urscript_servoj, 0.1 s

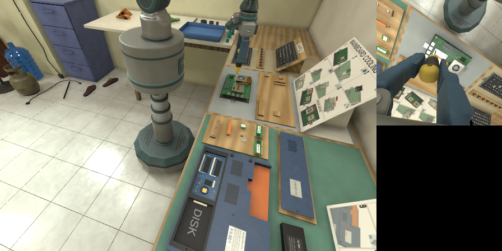R joints 19 24 122 -1 34 -24, 451 -149 1018, 0 -1 -100, -11 99 -1, 32. Torso joints 274. Base. Camera 352 -940 1360, -11 69 -72, 99 17 2
servoj([0.3340, 0.4183, 2.1267, -0.0216, 0.5931, -0.4235])
rq_move(164)
set_torso([0.274])
set_base([0.000, 0.000, 0.0000])

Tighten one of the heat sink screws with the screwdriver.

servoj([0.3344, 0.4366, 2.1088, 0.0085, 0.5968, 0.0780])
rq_move(192)
set_base([0.000, 0.000, 0.0001])
